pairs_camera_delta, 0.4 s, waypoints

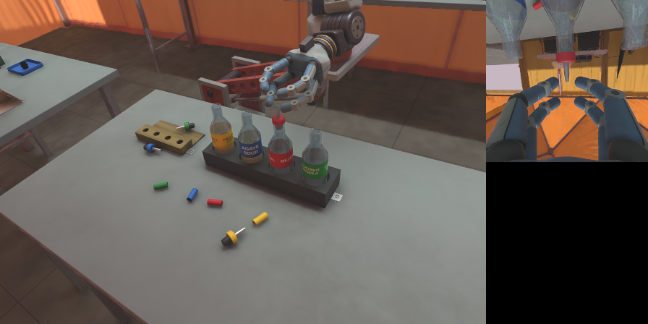R 67 -132 666, -64 69 -35, 72 36 -59, 23, tips 19 -19 147, 18 20 146, -18 19 146, -18 -19 146. Base. Camera 582, -13 -74 -66

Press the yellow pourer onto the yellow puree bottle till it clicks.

position x=-26 y=+10 z=-18 rotation rx=+1.8 ry=+6.4 rz=-9.6 grip=+1 thumb thumb_x=+0 thumb_y=+0 thumb_z=+0 index index_x=+0 index_y=+0 index_z=+0 middle middle_x=+0 middle_y=+0 middle_z=+0 ring ring_x=+0 ring_y=+0 ring_z=+0 | base forward=+0 left=+0 turn_left=+0.0
